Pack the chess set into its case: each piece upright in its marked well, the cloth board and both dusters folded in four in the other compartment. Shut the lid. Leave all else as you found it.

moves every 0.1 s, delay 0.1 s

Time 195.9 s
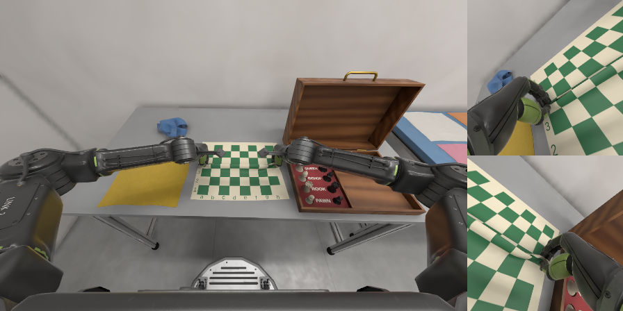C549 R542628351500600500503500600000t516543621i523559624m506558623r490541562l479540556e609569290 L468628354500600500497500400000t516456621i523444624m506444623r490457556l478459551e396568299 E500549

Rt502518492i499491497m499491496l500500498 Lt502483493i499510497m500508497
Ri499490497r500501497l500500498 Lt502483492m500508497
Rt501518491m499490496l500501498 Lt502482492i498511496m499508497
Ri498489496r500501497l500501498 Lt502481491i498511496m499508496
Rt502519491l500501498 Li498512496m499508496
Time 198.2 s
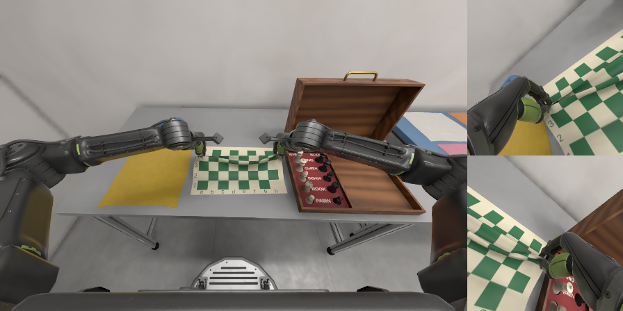C549 R542612351500600500502500600000t517544622i523558625m505556624r490543556l478542551e610563291 L467612353500600500497500400000t516455622i523446624m505447623r490457556l478459551e394561299 E500549

hold
R500497500
hold
hold
R499496499 L499495500
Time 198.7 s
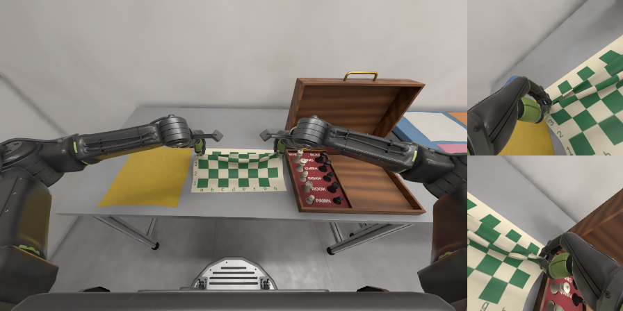C549 R542611351500600500502500600000t517544622i523558625m505556624r490543556l478542551e610562291 L467611353500600500497500400000t516455622i523446624m505447623r490457556l478459551e394561299 E500549

R498491500 L498490501e498491500
R496486501 L496486501
R495483502e496490506 L494483501
R495481502 L494481502
R496480502 L494481502
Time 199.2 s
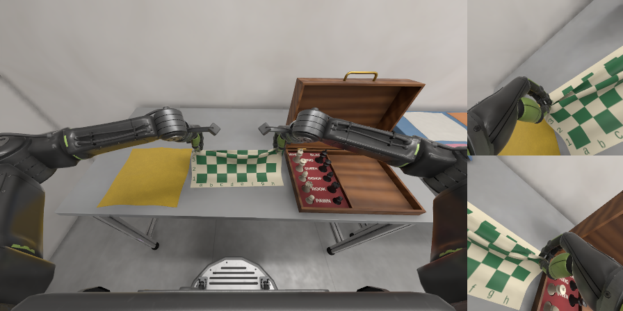C549 R540604352500600500502500600000t517544622i523558625m505556624r490543556l478542551e609559293 L465604354500600500497500400000t516455622i523446624m505447623r490457556l478459551e393556298 E500549

R496481502 L495481502
R496481502 L495482502
R496482503 L494482503
R496482504 L494483504
R496484508 L495484507
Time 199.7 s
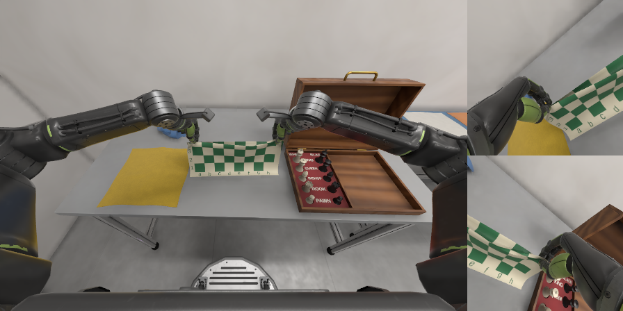C549 R538594354500600500502500600000t517544622i523558625m505556624r490543556l478542551e606555296 L462595356500600500497500400000t516455622i523446624m505447623r490457556l478459551e392552297 E500549

R497487512 L497486511
R498488514 L497488513
R498488514 L497488512
R498487514 L497487512
R498487513 L497488512
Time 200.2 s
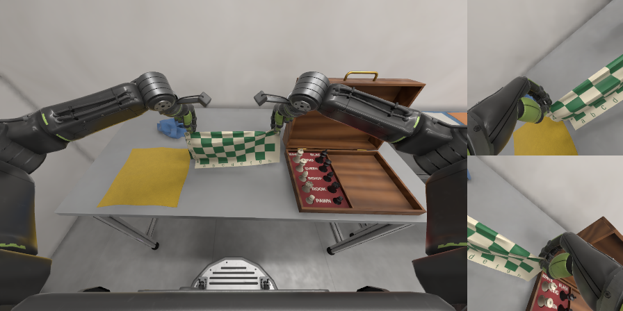C549 R536588362500600500502500600000t517544622i523558624m505555623r490543556l478542551e602552300 L460588363500600500497500400000t516455622i523446624m505447623r490457556l478459551e393550299 E500549

R498490510 L497490509
R499493507 L498493506
R500496503 L499496503
hold
R500499499
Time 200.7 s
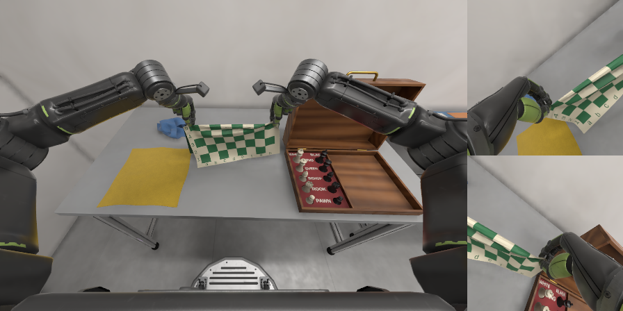C549 R536585366500600500502500600000t517544622i523558624m505555623r490543556l478542551e600551301 L459586367500600500497500400000t516455622i523446624m505447623r490457556l478459551e395549300 E500549

hold
hold
hold
hold
hold
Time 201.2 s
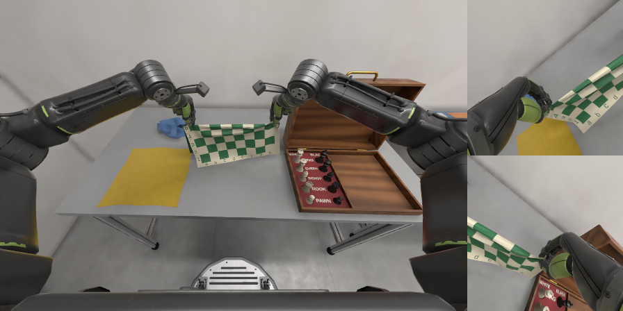C549 R536585366500600500502500600000t517544622i523558624m505555623r490543556l478542551e600551301 L459586367500600500497500400000t516455622i523446624m505447623r490457556l478459551e395549300 E500549

hold
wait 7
R501495501 L500495499500499500500
R501491503500499500500 L500491499
R500486505500498500500e497491502 L500486500500498500500e502490501
R500482506500498500500 L500483500500497500500
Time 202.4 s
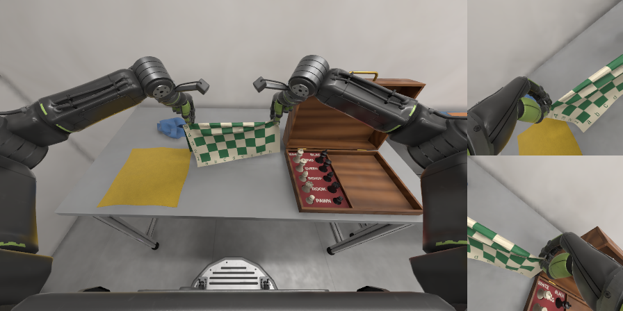C549 R536582367500600500501500600000t517544622i523558624m505555623r490543556l478542551e599549302 L459582367500600500499500400000t516455622i523446624m505447623r490457556l478459551e395547300 E500549

R500481507500497500500 L500481500500497500500
R500482507500497500500 L500482501500497500500
R500485506501498500500 L500485501
R500488504501499500500 L500489500500499500500
R500493501 L500493499
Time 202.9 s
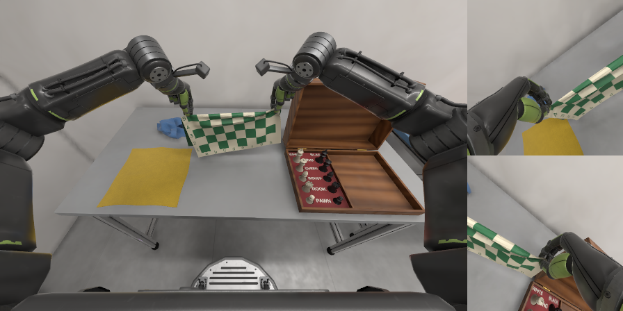C549 R536574371500600500497500600000t517544622i523558624m505555623r490543556l478542551e597545303 L459575367500600500503500400000t516455622i523446624m505447623r490457556l478459551e397543301 E500549

hold
hold
hold
hold
hold
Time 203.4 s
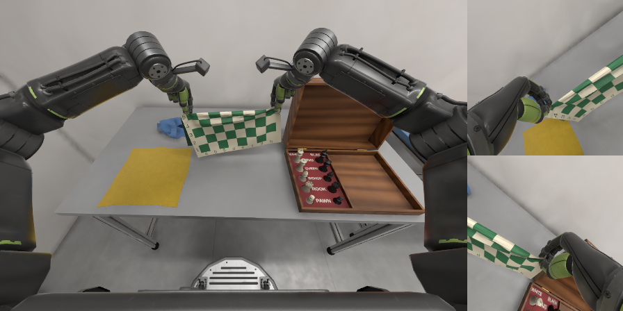C549 R536574371500600500497500600000t517544622i523558624m505555623r490543556l478542551e597545303 L460574367501600500503500400000t516455622i523446624m505447623r490457556l478459551e397542301 E500549

hold
hold
hold
R501502498500499500500 L501502496501499500500
R502505496501498500500 L502505492
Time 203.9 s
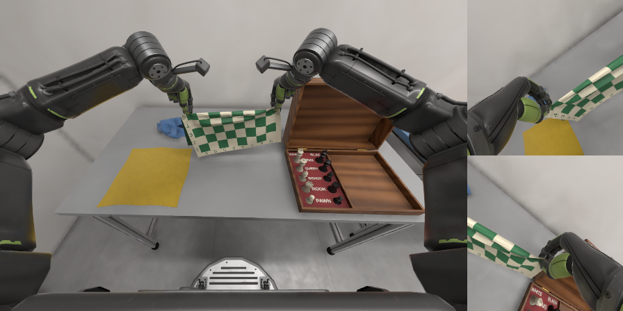C549 R536574371500600500496500600000t517544622i523558624m505555623r490543556l478542551e597545303 L460574367501600500503500400000t516455622i523446624m505447623r490457556l478459551e397543301 E500549

R503508494502498500500 L503508488502498501500
R504509493502498500500 L504510486502497501500
R505511492502497500500 L504511484502497500500
R504512492503497500500 L504511484502497500500
R503512491503498500500 L504512485503498500500
